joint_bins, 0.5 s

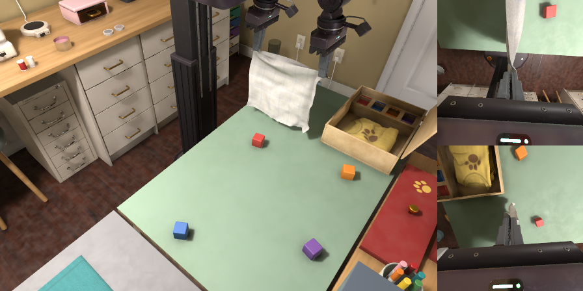R joints 108 23 -111 109 -72 5 -1, 445 -62 267, 10 -1 -99, -7 -100 0, 2. L joints 106 -1 -100 125 -69 12 33, 212 -47 267, -10 0 -99, -7 -100 0, 2. Torso joints 853. Base. Camera 688 -844 759, -44 54 -72, 79 62 -1

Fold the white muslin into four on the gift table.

122 114 126 117 128 126 131 0 123 140 120 140 134 113 126 0 128 128 128 128
